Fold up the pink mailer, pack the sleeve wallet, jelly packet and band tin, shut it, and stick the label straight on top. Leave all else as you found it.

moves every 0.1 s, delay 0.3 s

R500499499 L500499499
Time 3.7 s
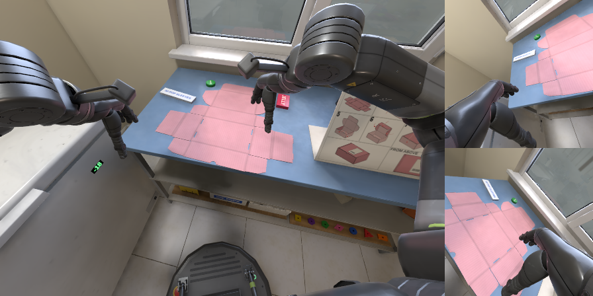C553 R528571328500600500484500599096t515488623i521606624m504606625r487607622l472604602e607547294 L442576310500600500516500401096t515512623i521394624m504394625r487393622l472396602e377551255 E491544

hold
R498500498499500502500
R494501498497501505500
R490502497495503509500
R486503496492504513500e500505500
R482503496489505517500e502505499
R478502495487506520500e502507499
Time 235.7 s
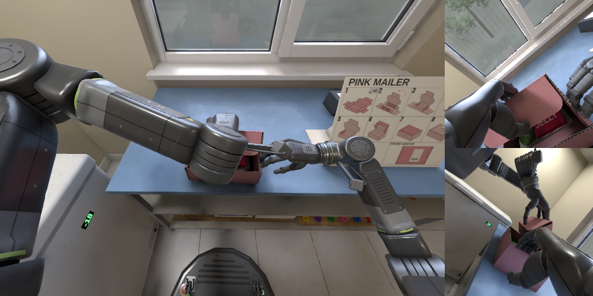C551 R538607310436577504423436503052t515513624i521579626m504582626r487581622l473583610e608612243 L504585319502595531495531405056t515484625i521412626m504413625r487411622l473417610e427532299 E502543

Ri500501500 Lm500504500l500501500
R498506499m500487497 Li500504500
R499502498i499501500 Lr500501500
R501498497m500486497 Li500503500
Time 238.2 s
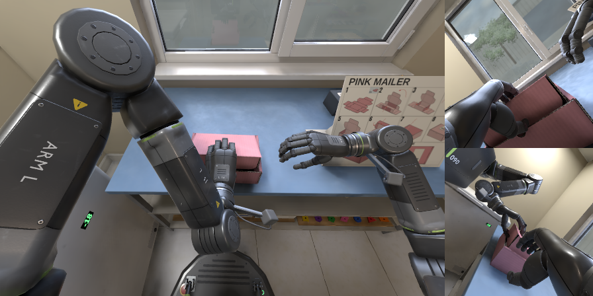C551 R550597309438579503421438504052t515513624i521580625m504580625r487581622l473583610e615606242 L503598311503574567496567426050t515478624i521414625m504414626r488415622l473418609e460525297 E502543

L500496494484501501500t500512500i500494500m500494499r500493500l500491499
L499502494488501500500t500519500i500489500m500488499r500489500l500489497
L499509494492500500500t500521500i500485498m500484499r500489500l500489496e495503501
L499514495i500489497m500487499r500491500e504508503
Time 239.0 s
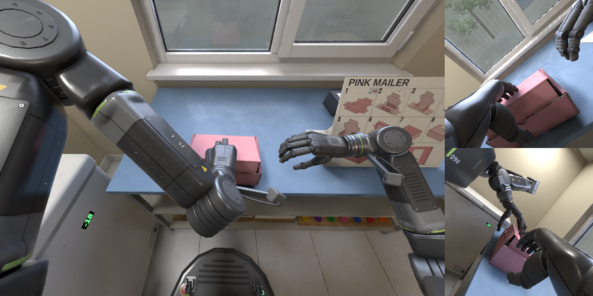C551 R550598309438579503421438504052t515513624i521580625m504580625r487581622l473583610e615606242 L503600306501594534495534406096t515503624i521393623m504392624r487398621l473404606e443522298 E502543

L499509500i500508503m500504501r500501500
L499506500i500510503m500505501
L498494497i500511503m500505501r500503500
L498474492i500512503r500504500e494481493
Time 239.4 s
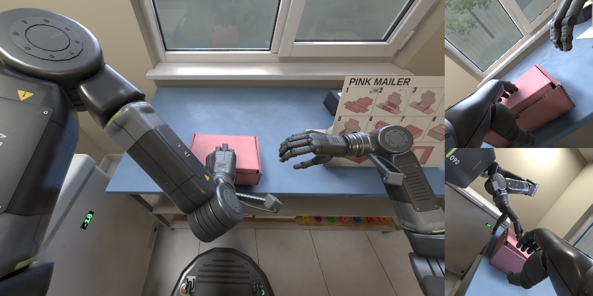C551 R550597309438579504421438504052t515513624i521580625m504580625r487581622l473583610e615606242 L503605305502594534495535406096t515505624i521393623m504390624r487394621l473403606e445526299 E502543

L498457489i500507502m500503500r500504500e490471488
L499450487i500495500m500503500e488464484
L499458489i500492499m500503500e490466483
L499477493i500495498m500504500e495479489
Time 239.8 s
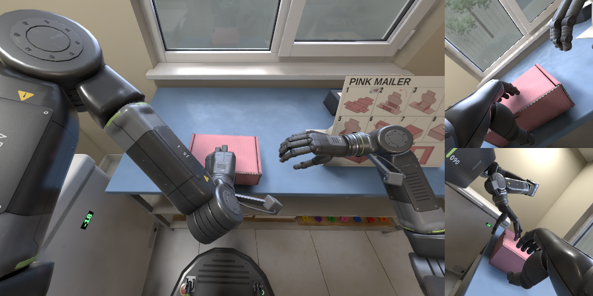C551 R550597308438579503421438504052t515513624i521580625m504580625r487581622l473583610e615606241 L503603304502594534495534406090t515505624i521405626m504395625r487398621l473402606e444524298 E502543

L499493498i500500499
Li500500499
Li500498498
Li500497498
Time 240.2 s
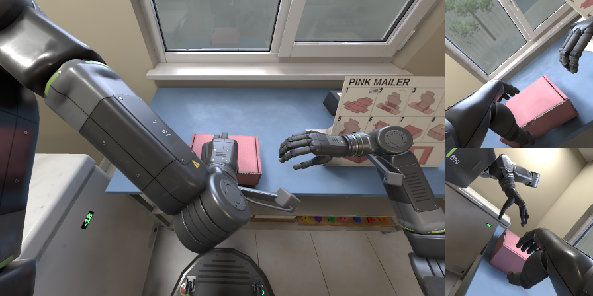C551 R550597309438579504421438504052t515513624i521580625m504580625r487581622l473583610e615606242 L503587300502594534495534406091t515505624i521400626m504399625r488400621l473402606e440512293 E502543

L500499499500500499500i500497498
L501500501499500498500i500496498
L504500503498501496500
L507500504496502493500e489503501
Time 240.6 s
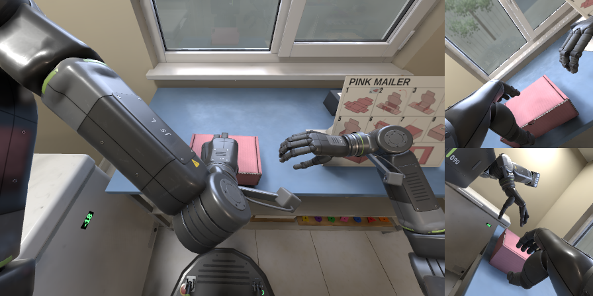C551 R550597309438579503421438504052t515513624i521580625m504580625r487581622l473583610e615606242 L503587300502594534495534406088t515505624i521405627m504401625r488400621l473402606e440512293 E502543

L510499506495502491500e487503501
L512497508495502489500e483505502
L514496511494503486500e479507501
L516494514493504484500e475510501
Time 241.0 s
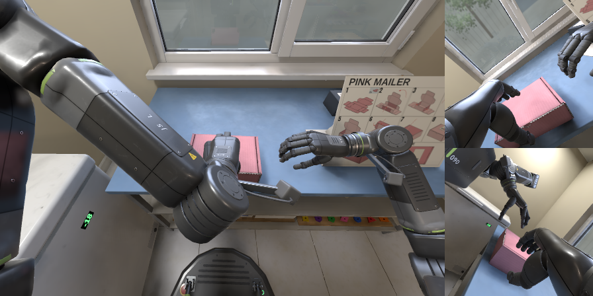C551 R550597309438579503421438504052t515513624i521580625m504580625r487581622l473583610e615606242 L505587301507595531495532405087t515505624i520405627m504401625r488400621l473402606e438513293 E502543

L516490517494505482500e472512500
L515487519495506481500e471514499
L512483522495506480500e468515497
L509479524496507479500e465516495
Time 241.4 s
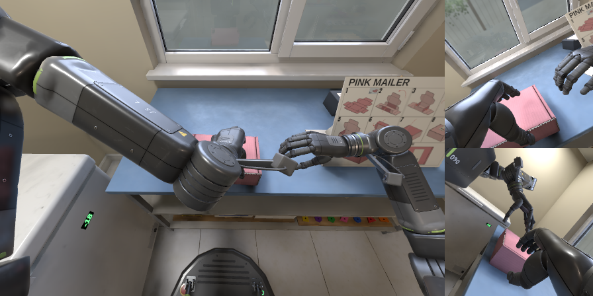C551 R550598309438579503421438504052t515513624i521580625m504580625r487581622l473583610e615606242 L513586307529593521496523403087t515505624i520405627m504401625r487400621l473402606e430516293 E502543

L504478526498508478500e464518493
L497475529500508478500e462522491
L489473531501508479500e459523488
L479472535504508481500e459525484
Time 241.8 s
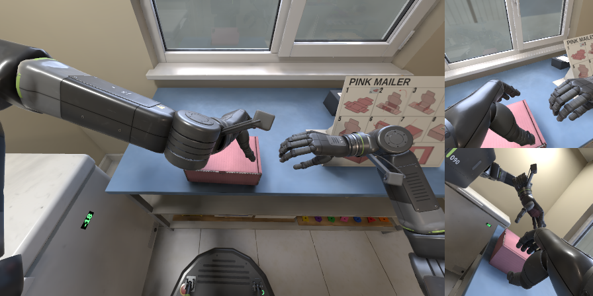C551 R550597308438579503421438504052t515513624i521580625m504580625r487581622l473583610e615606242 L519578316556582511493518402087t515505624i520405627m504401625r487400621l473402606e417521292 E502543

L468472538508508483500e459524480
L457475538511507485500
L448479534512506488500
L439486529513506491500
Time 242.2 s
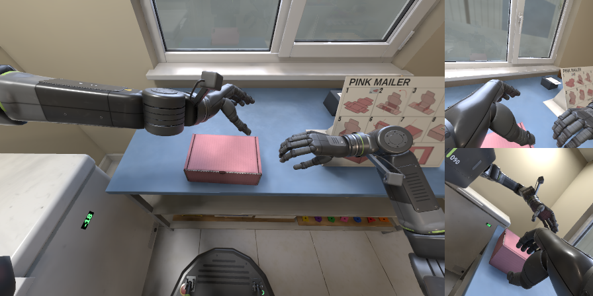C551 R550597308438579503421438504052t515513624i521580625m504580625r487581622l473583610e615605241 L515567329577563506487524404087t515505624i520405627m504401625r487400621l473402606e401530287 E502543

L433491522514506494500
L426498517515505497500
L414502516518502501500
L399505516521497506500e471521454
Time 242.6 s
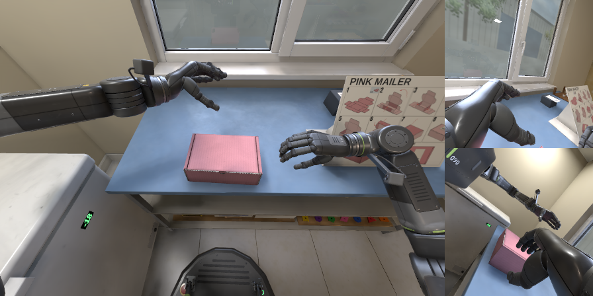C551 R550597308438579504421438504052t515513624i521580625m504580625r487581622l473583610e615606241 L493559343586550508484543411087t515505624i520405627m504401625r487400621l473402606e385540276 E502543

L388509511523494511500
L385513500523494514500
L389516488520494516500
L396516478517494517500
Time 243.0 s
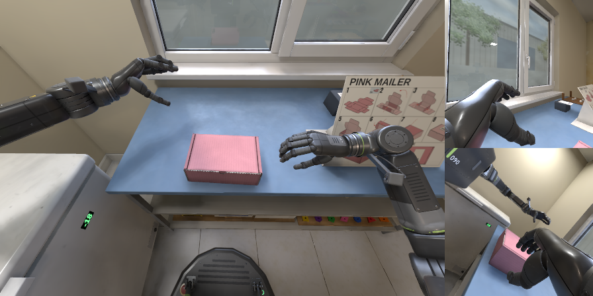C551 R550597308438579504421438504052t515513624i521580625m504580625r487581622l473583610e615606241 L455561350584550522481565426087t515505624i520405627m504401625r487400621l473402606e372548259 E502543

L404516470514495518500
L414514464512496518500
L424512461509497517500
L435509460507497515500
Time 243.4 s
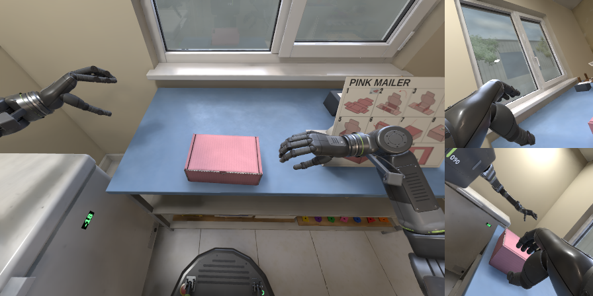C551 R550597309439579503421438504052t515513624i521580625m504580625r487581622l473583610e616606242 L409568345568559544469577444087t515505624i520405627m504401625r487400621l473402606e365553238 E502543

L446507462505498513500
L457504465504499512500
L467502471503499509500e502495481
L476501478502499507500e501494487
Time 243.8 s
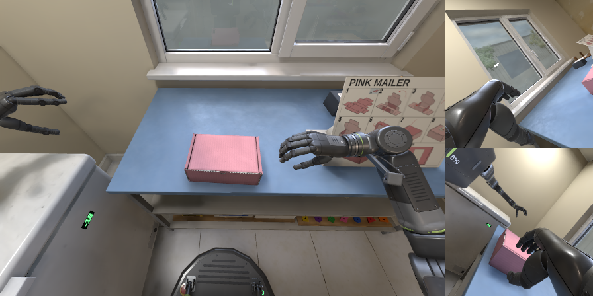C551 R550597309439579504421438504052t515513624i521580625m504580625r487581622l473583610e616606242 L377574329550567555454574451087t515505624i520405627m504401625r487400621l473402606e363553222 E502543

L486501486501500504500
L494499494500500502500
L500499499
L502499500
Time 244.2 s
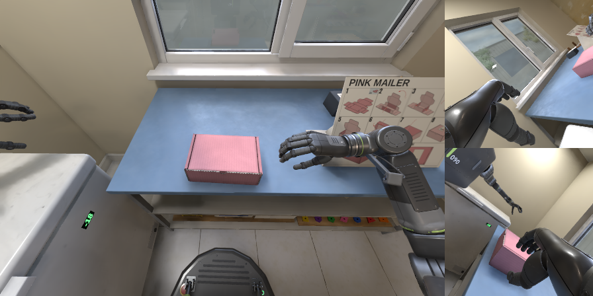C551 R550597309439579504421438504052t515513624i521580625m504580625r487581622l473583610e616606242 L364576318541570559446570453087t515505624i520405627m504401625r487400621l473402606e364552214 E502543

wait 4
L502498501
L503498501
hold
hold
